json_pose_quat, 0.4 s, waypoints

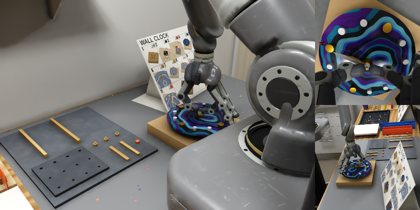R 474 -250 84, 0 0 -100, -89 -46 0, 6, tips 0 -16 157, 30 108 170, 0 13 159, -30 107 170. Base. Camera -107 379 529, 71 -55 -44, -62 -79 -1
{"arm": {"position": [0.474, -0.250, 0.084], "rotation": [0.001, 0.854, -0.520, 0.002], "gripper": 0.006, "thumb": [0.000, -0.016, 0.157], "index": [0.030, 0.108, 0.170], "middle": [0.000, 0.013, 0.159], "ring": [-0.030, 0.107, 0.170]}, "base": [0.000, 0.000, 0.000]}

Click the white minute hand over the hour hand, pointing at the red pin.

{"arm": {"position": [0.474, -0.250, 0.086], "rotation": [0.002, 0.858, -0.513, 0.000], "gripper": 0.003, "index": [0.030, 0.110, 0.169], "middle": [0.000, 0.011, 0.159]}, "base": [0.000, 0.000, -0.001]}
